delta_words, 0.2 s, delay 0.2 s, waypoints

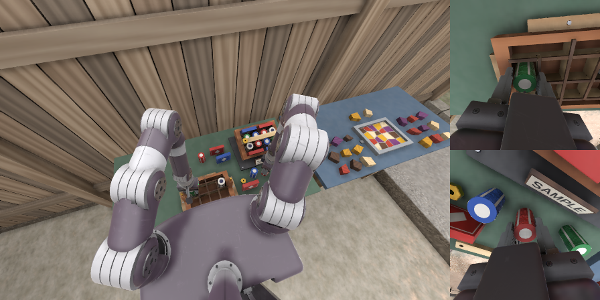R 235 853 391, 0 100 0, 56 -1 83, 38. L -174 842 263, 0 100 -1, 100 0 5, 44. Base. Camera 908, 0 85 52, 100 0 0

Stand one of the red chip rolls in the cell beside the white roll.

R up 30 tipaway 0 close 6 L up 30 tipaway 0 B500501500
